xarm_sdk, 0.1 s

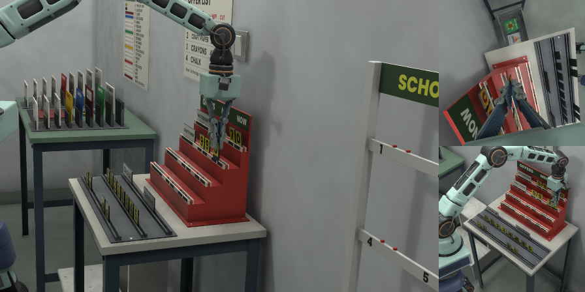R 654 19 204, -1 -1 -100, -96 -29 1, 3. Base. Camera 509 -1495 572, 10 97 -24, 99 -9 5
arm.set_servo_cartesian([653.7, 18.8, 204.2, 179.5, -0.4, -73.1])
arm.set_gripper_position(17)
base.move(0.0, 0.0, 0.0)

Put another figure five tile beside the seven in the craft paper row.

arm.set_servo_cartesian([670.9, 26.8, 205.2, 180.0, -0.4, -73.1])
arm.set_gripper_position(0)
